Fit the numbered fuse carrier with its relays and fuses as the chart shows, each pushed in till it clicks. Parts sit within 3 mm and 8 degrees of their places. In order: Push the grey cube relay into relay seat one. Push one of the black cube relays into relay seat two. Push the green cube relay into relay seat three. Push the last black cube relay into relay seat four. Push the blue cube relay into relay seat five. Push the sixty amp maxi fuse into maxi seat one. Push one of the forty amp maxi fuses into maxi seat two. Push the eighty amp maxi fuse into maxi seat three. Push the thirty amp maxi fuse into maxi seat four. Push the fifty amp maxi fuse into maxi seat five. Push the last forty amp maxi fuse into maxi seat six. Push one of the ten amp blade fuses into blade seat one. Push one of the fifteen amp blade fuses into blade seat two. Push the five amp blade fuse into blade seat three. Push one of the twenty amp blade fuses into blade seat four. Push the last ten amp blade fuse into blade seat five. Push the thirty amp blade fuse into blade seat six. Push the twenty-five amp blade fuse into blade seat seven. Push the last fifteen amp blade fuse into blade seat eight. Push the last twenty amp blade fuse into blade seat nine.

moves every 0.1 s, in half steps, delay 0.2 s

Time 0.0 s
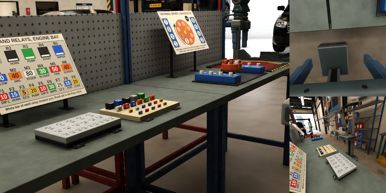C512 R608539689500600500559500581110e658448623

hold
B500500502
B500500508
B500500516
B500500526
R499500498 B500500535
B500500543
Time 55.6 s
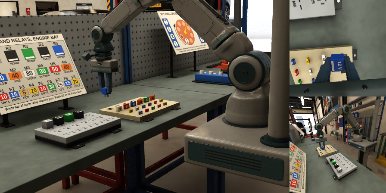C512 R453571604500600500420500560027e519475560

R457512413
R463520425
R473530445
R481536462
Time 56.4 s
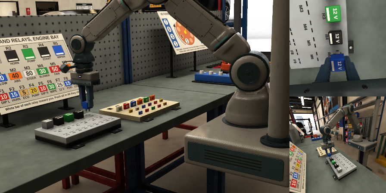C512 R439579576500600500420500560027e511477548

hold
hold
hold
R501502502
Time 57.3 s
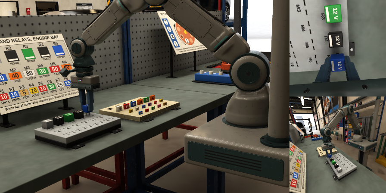C512 R439582576500600500420500560027e510478549

R500526500
R500528500
R500528500
R500520500
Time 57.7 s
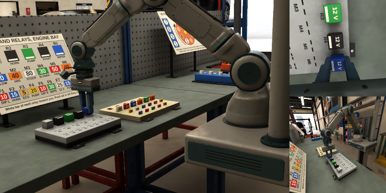C512 R439584576500600500420500560027e509479549

R500508500
R500500500
R500498500
hold
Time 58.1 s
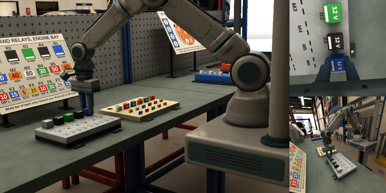C512 R439585576500600500420500560027e509480549

hold
R500498500500500500516
hold
hold
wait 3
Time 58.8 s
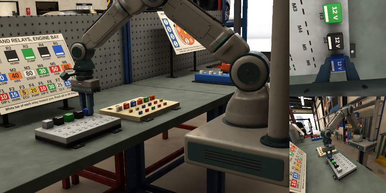C512 R439585576500600500420500560027e509479549

hold
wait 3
R500482500
R502466503
R514462515
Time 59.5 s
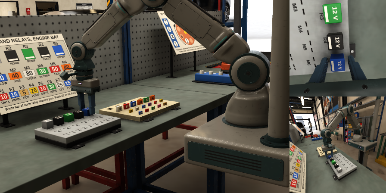C512 R439584576500600500420500560043e509479549

R528472531
R548482554
R564486572
R573492580
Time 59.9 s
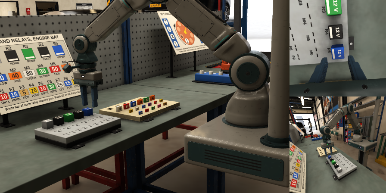C512 R443578580500600500420500560043e512476549

R574496582500500500481
R574500582e532488533
R574498585e531490532
R575500583
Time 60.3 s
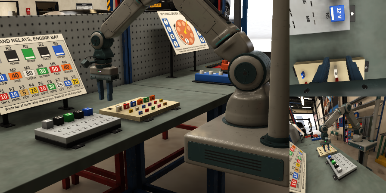C512 R457577596500600500420500560024e520472556

R574504582
R568510574
R557516565
R542522549
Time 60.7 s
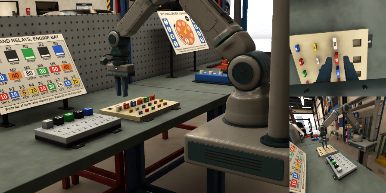C512 R472577613500600500420500560024e526470563

R530526533
R516526518
R509522508500500500500
R501514502
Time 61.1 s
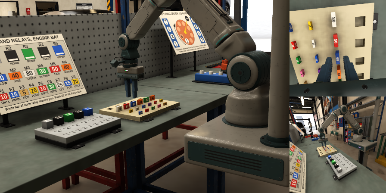C512 R479581622500600500420500560024e529472570

hold
hold
hold
hold
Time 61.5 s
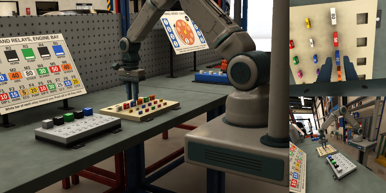C512 R480584623500600500420500560024e529473571

R501512502
R501526502
R500532500
R500524500
R500514500
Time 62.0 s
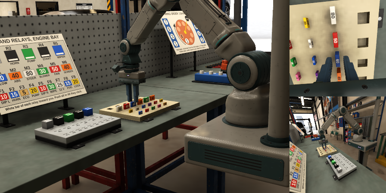C512 R480587623500600500420500560024e528474572

hold
R500502500
R500500500500500500485
hold
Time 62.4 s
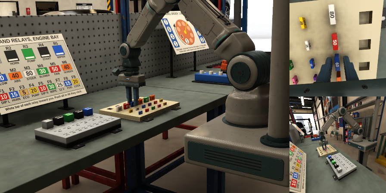C512 R480590623500600500420500560024e527476573

hold
R500500500500500500497
hold
hold
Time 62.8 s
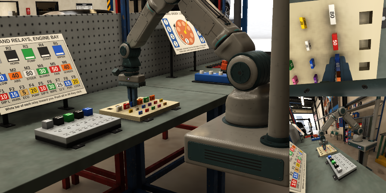C512 R480590623500600500420500560008e527476573

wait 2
R500474500500500500497
R499448498
R494426492
R488426481
R472440456
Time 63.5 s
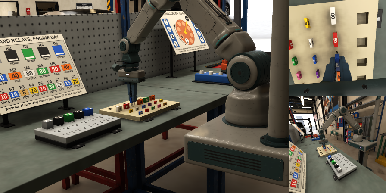C512 R480583623500600500420500560008e529474572

R457458433e491476452
R444476412e480484447
R438488404
R437496400
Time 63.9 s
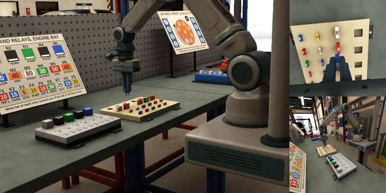C512 R474572613500600500420500560008e530468564

R435498401
R434500399
R435500401
R437500400
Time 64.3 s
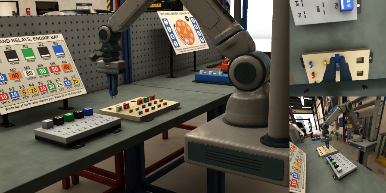C512 R461571593500600500420500560008e526467555

R437500400
R434500399
R435500401
R435502401
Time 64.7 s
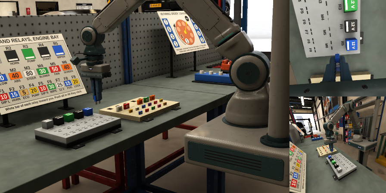C512 R448571572500600500420500560008e520468547

R437502400
R437502400e460526450
R437504403
R441512409
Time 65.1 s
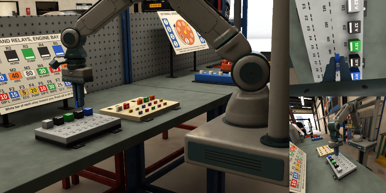C512 R436571552500600500420501560008e513472539

R449520423
R464530442
R476534461
R487534480
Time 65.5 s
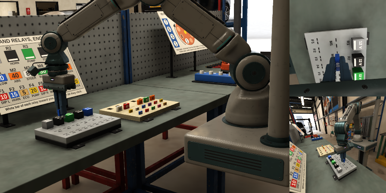C512 R425574535501600500420501560008e506478530

R494528492
R499516498
hold
hold
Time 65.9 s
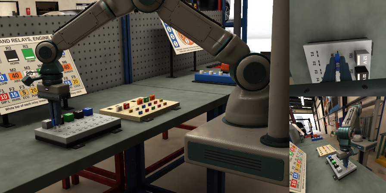C512 R422581530500600499420501560008e502483527

R500502500
R498504501
R500510500
R501514502
R501520502
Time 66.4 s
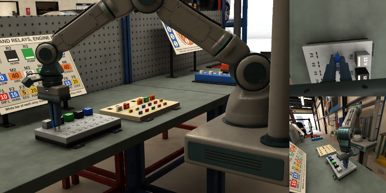C512 R422581530500600499420500560008e501484527

R500524500
R500526500
R500524500
R500524500502500499500
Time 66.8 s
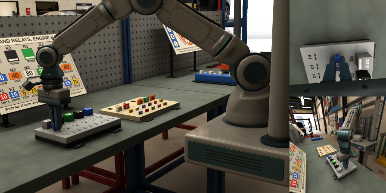C512 R422584531500600499420500560008e500485528

R501516502
R501506502
R501500502
R500498500
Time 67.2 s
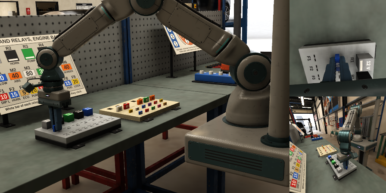C512 R422585530500600500420500560008e500485527

hold
hold
hold
R501498502500498500516
hold
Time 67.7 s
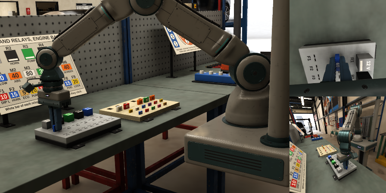C512 R422585530500600500420500560008e500485527

hold
hold
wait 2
R500484500
R501470502
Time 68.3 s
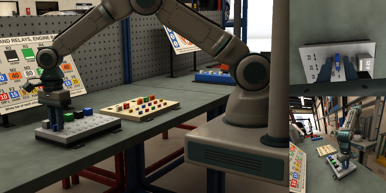C512 R422585531500600500419500559024e500485528

R509462516
R525468536
R541476562
R554482582
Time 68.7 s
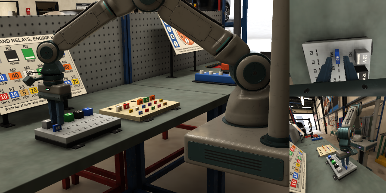C512 R423580532500600500419500559024e502483528

R560490593
R562494596
R564498595
R562498596
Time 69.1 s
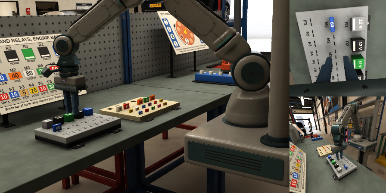C512 R434577549500600500420500559024e509475535

R562500596e531482534
R562500596
R564500595
R562500596
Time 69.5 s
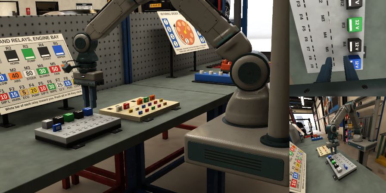C512 R446576568500600500419500559024e516471544

R562500596
R561498594
R561500594
R562500596
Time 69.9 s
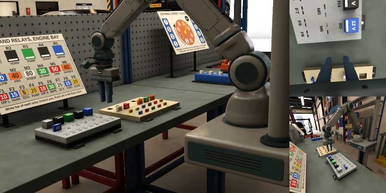C512 R458576588500600500419500559024e522468552

R562500596
R562500596
R564502595
R563504593
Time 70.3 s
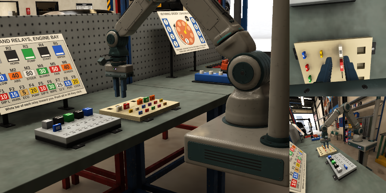C512 R470576607500600500419500559024e527468561

R555508586e514516539
R548514574500502500500e508518537
R534522555
R525528536
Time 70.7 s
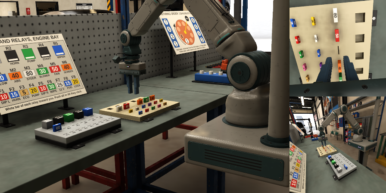C512 R482577625500600500419500559024e532471570

R513526520
R506522508
R502512503
hold
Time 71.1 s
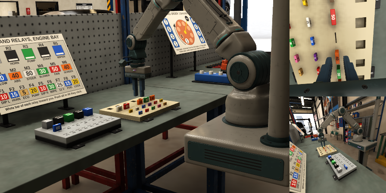C512 R486582632500600500420500560024e532474575

hold
hold
R499514498
R499526498
R500532497
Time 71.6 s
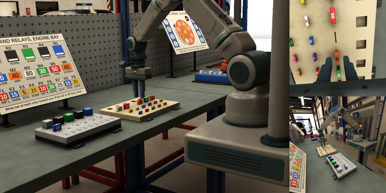C512 R487584632500600500420500560024e532475576

R500524500
R500514500
R500506500
hold
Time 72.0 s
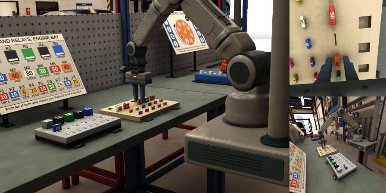C512 R486589632500600500420500560024e531477577

R502500499500500500485
R500500500
hold
R500500500500500500497
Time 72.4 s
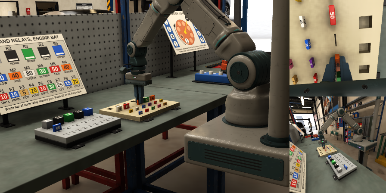C512 R487590632500600500420500560008e530477578

hold
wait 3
R500474500500500500497
R499448498
R494426492
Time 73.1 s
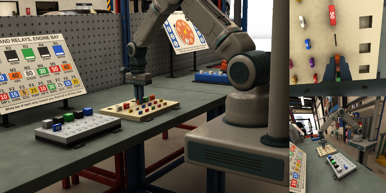C512 R487590632500600500420500560008e530477578

R487426480
R470440457
R457458433
R443476411
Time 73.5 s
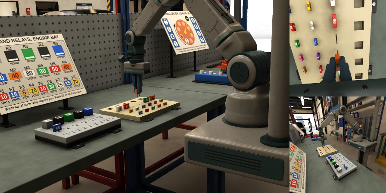C512 R485576629500600500420500560008e533472573

R437486403
R436496398
R434500399
R435500397e470498450
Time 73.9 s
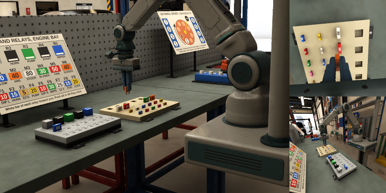C512 R474571612500600500420500560008e531467564

R433500398
R435500397
R434500399
R434500399
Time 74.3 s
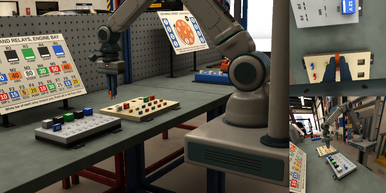C512 R461571591500600500420500560008e526466554

R433500398
R436500398
R436500398
R436502398
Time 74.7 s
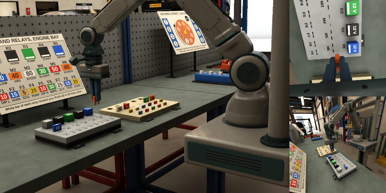C512 R448571570500600500420500560008e520468546

R434506399
R441512409
R450520420
R464530442e466530468
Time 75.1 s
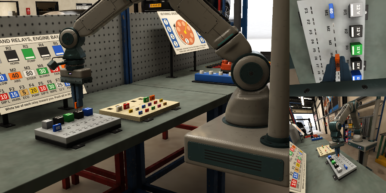C512 R435572549500600500420500560008e513472538

R474536459
R486534481
R494528492
R499514498
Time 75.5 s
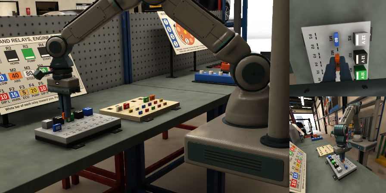C512 R428578538501600500420501560008e506478531

hold
R500500500
hold
hold
R500502500
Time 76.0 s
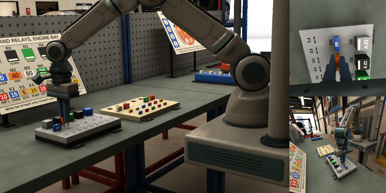C512 R428581538500600500420500560008e505480531

R501504502
R501510502
R500514500
R500520500
R500524500
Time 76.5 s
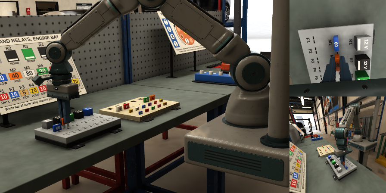C512 R428582538500600500420500560008e504480531

R500526500
R500526500
hold
R500518500
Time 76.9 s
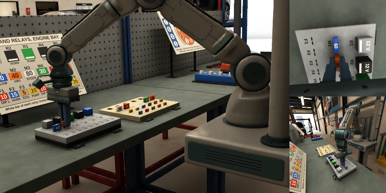C512 R428584538500600500420500560008e503481531

R500508500
R500500500
R500498500
hold
